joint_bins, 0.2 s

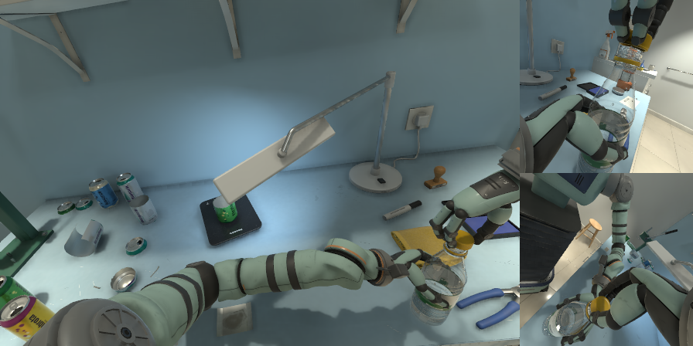R joints 97 18 -49 49 149 -122 -34, 538 45 228, 0 0 -100, -64 77 0, 25, tips 13 17 105, 18 54 106, 3 55 105. L joints 36 38 -35 110 41 -45 100, 542 37 95, 12 -86 -50, -99 -14 0, 54, tips 13 -6 105, 17 -74 107, 3 -71 106. Torso joints 190. Camera 164 65 567, 54 63 -56, 69 -71 -14

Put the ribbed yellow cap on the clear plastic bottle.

125 128 128 129 125 130 126 30 128 128 128 128 128 128 128 128 128 128 128 128 128 128 128 128 124 128 128 128 128 128 128 128 128 128 128
